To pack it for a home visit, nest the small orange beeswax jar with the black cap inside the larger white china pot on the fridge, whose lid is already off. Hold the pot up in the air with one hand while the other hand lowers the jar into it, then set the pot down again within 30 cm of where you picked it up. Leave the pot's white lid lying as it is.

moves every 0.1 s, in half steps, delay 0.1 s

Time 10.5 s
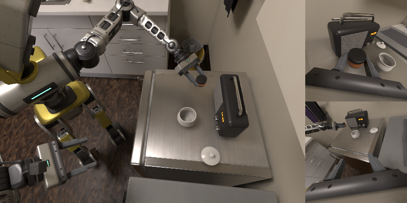C559 R446627283570556545545514412070e365653251 L546658367559542432424500435048e460610446

R553514512487508519500 L436494406500518500500
R553514512487508519500 L436496406500516500500
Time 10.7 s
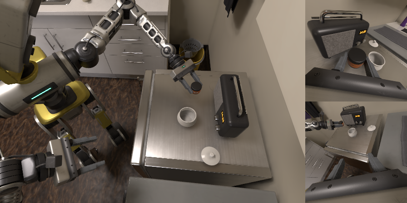C559 R452628284567563540541513410070e371649252 L539658356555543428420500440048e463606444

R553512510487508517500 L434496406500516500500
R553512510487508517500 L434496406500518500500
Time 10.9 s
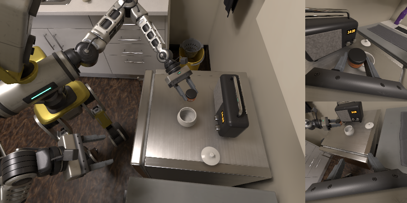C559 R460630286562571533537511408070e379642254 L530657344549543424416501446048e469599437

R553512512487508517500 L434494408498518499500
R553510512487508517500 L434494408498518501500
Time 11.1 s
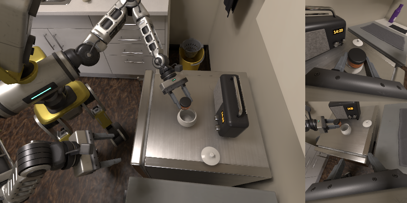C559 R466632287558577528534509406070e385637256 L523657333544543421412501452048e473596432

R551510512487508519500 L436494408500516500500
R549512511487508519500 L436494408500516500500
